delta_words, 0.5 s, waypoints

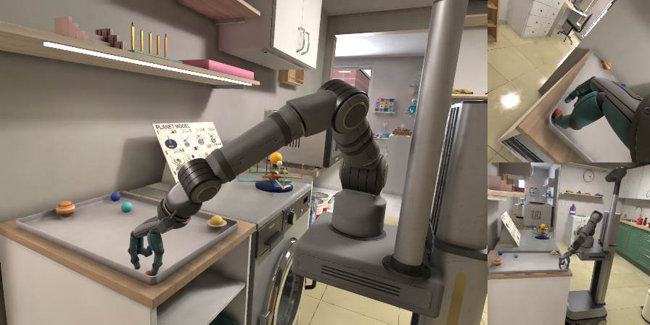R -179 320 537, -3 100 -6, -90 1 43, 18, tips 13 18 104, 13 60 105, 6 36 62. Base. Camera 348, 1 18 98, 100 -5 0

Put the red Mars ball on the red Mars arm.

R left 2 down 2 away 1 close 1t501501500i500500500m500500500 B500500500
